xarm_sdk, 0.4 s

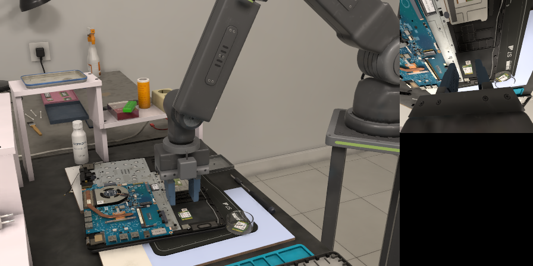R 347 217 55, 1 -2 -100, -78 -63 0, 36. Camera 42 901 477, 34 -87 -36, -93 -36 0
arm.set_servo_cartesian([346.7, 217.4, 55.2, -180.0, -1.3, -51.1])
arm.set_gripper_position(326)

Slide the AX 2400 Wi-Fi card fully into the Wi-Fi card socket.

arm.set_servo_cartesian([347.4, 217.8, 35.6, -179.9, -1.3, -51.1])
arm.set_gripper_position(289)
